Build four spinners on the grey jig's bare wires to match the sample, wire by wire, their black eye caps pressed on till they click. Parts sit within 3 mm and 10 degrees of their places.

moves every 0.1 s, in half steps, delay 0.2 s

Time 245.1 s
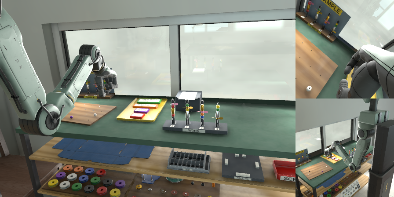C519 R439592536502600505528495596006t523538629i524574631m508552590r487548579e408574430

R403516544
R403516544
R403516544
R403516544
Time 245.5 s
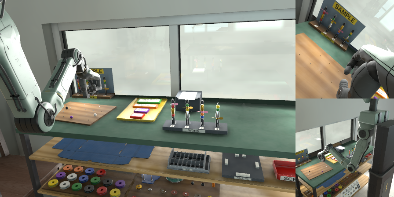C519 R414596547502600505528495596006t523538629i524574631m508552590r487548579e403573435

R404516543
R409520542
R416524538
R442528525
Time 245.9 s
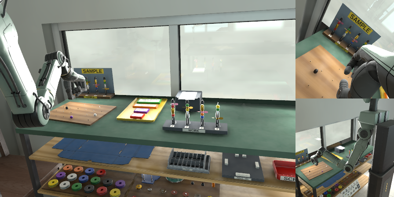C519 R395599555502600505528495596006t523538629i524574631m508552590r487548579e397571442

R471532513
R491522505
hold
R501500499
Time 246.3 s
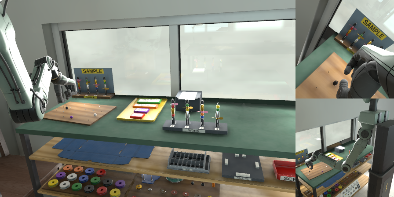C519 R384606561502600505528495596006t523538629i524574631m508552590r487548579e394569445

hold
R500502500
R499518499
R499538499
